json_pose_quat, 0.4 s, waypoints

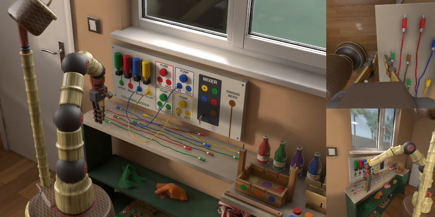R 384 453 45, 0 1 -100, 92 38 1, 19. Base. Camera -513 -1530 1346, 47 73 -50, 84 -54 0
{"arm": {"position": [0.384, 0.453, 0.045], "rotation": [0.000, -0.557, -0.831, -0.004], "gripper": 0.019}, "base": [0.000, 0.000, 0.000]}

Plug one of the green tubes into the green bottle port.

{"arm": {"position": [0.429, 0.452, 0.040], "rotation": [0.000, -0.553, -0.833, -0.004]}}
